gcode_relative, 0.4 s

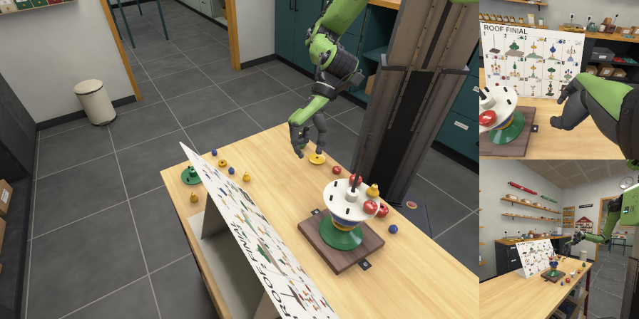R 435 -315 941, 37 25 -89, 51 -86 -3, 18, tips 15 24 124, 15 70 125, 6 44 74, -10 41 66. Camera 975 -286 1403, -68 -28 -67, -31 95 -8

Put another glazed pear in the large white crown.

G91 G1 X-26.6 Y-76.8 Z-41.8 A-1.1 B1.1 C-5.8 S18.0
